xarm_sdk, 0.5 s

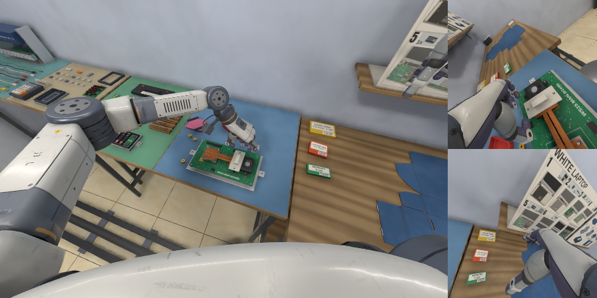R 410 -450 366, 0 0 -100, 62 -79 0, 96, tips 15 -12 123, 21 106 124, 4 106 125, -13 107 122, -28 104 102. L 477 -102 63, 0 0 -100, 42 91 0, 30, tips 16 -15 107, 16 -78 108, 6 -43 74, -10 -40 66, -22 -39 59. Base. Head -5 54. Camera 123 -6 563, 59 -5 -81, -9 -100 0
right.set_servo_cartesian([410.2, -449.8, 366.5, -180.0, -0.1, 38.2])
right.set_gripper_position(850)
right.move_thumb(15.0, -12.0, 123.1)
right.move_index(21.1, 105.6, 124.2)
right.move_middle(4.0, 106.3, 125.3)
right.move_ring(-12.5, 106.7, 121.6)
right.move_little(-28.1, 104.4, 102.2)
left.set_servo_cartesian([477.4, -102.4, 63.4, 179.8, 0.0, 155.2])
left.set_gripper_position(269)
left.move_thumb(15.7, -15.5, 107.0)
left.move_index(15.8, -78.3, 107.7)
left.move_middle(6.3, -43.3, 74.3)
left.move_ring(-9.9, -40.2, 65.7)
left.move_little(-21.7, -39.2, 59.2)
base.move(0.0, 0.0, 0.0)
head.move(-5.1, 53.9)

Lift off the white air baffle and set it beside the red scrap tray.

right.set_servo_cartesian([410.3, -449.8, 366.4, -180.0, -0.1, 38.2])
left.set_servo_cartesian([476.9, -101.6, 36.7, 180.0, -0.4, 154.7])
left.set_gripper_position(268)
left.move_thumb(15.5, -15.0, 106.8)
left.move_index(15.5, -78.4, 107.6)
left.move_middle(6.3, -43.2, 73.7)
left.move_ring(-9.9, -40.2, 65.8)
left.move_little(-21.1, -39.1, 58.7)
base.move(0.1, 0.1, 0.0)
